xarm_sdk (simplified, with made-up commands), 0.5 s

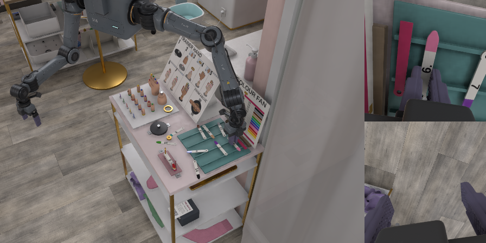R 526 -261 697, 0 0 -100, 0 -100 0, 94. L 197 799 808, 0 0 -100, 86 -50 0, 13. Base. Camera 1297 1164 2097, -60 -36 -71, -51 86 0
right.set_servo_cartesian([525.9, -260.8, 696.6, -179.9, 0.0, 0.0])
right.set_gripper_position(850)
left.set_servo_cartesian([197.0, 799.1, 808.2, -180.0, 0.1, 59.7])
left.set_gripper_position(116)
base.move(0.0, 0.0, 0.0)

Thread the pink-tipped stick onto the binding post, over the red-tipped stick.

left.set_servo_cartesian([253.5, 749.1, 830.7, -180.0, 0.0, 59.7])
left.set_gripper_position(0)
